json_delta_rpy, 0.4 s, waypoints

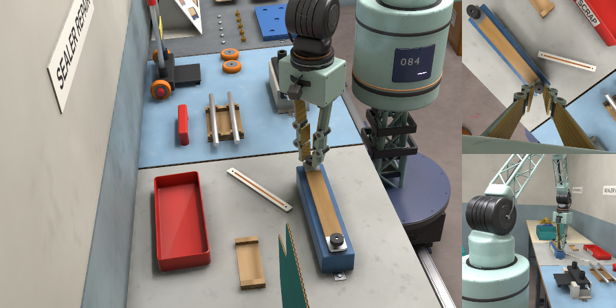R 612 -419 901, 0 0 -100, -74 -67 0, 25. Camera 1638 -638 1684, -80 3 -59, 9 99 -8

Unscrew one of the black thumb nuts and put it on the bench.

{"arm": {"position": {"x": 6.2, "y": 19.4, "z": 21.0}, "rotation": {"roll": 0.0, "pitch": -0.2, "yaw": -13.0}, "grip": 0.08}}
